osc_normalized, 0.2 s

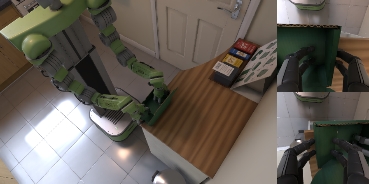R 498 -31 853, 9 26 -96, -4 97 26, 45, tips 18 -29 146, 18 33 147, -18 28 147, -18 -29 147. L 508 153 821, 7 7 -99, -1 100 7, 43, tips 19 29 147, 18 -29 146, -18 -29 146, -18 29 147. Base. Camera 903 -319 1962, -42 31 -85, 76 64 -14

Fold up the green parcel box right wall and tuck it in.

[0.002, -0.016, -0.049, -0.117, 0.001, -0.014, 0.35, 0.000, 0.014, 0.000, 0.000, 0.000, 0.000, 0.000, -0.006, 0.000, 0.000, 0.016, 0.000, 0.000, 0.000, 0.000, 0.000, 0.000, 0.000, -0.06, 0.000, 0.000, 0.000, 0.000, 0.007, -0.001, 0.000, 0.000, 0.000, 0.000, 0.000, 0.000, 0.000, 0.000, 0.000]
